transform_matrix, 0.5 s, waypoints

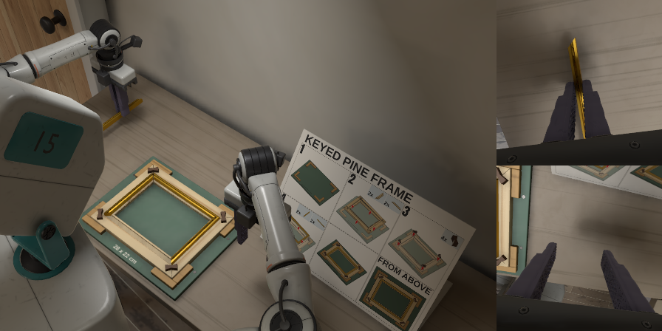R 450 -80 1019, 0 0 -100, 32 -95 0, 64. L 440 577 905, 0 0 -100, 28 -96 0, 11. Base. Camera 52 -653 2071, 36 55 -75, 83 -56 -1
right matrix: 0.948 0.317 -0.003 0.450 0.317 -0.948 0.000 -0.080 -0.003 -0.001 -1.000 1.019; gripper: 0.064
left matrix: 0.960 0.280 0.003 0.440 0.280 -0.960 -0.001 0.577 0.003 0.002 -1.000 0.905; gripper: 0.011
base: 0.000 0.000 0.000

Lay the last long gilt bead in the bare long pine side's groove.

right matrix: 0.948 0.317 -0.002 0.450 0.317 -0.948 0.000 -0.080 -0.002 -0.001 -1.000 1.019
left matrix: 0.989 -0.148 -0.006 0.400 -0.148 -0.989 0.001 0.458 -0.006 0.000 -1.000 0.935; gripper: 0.000
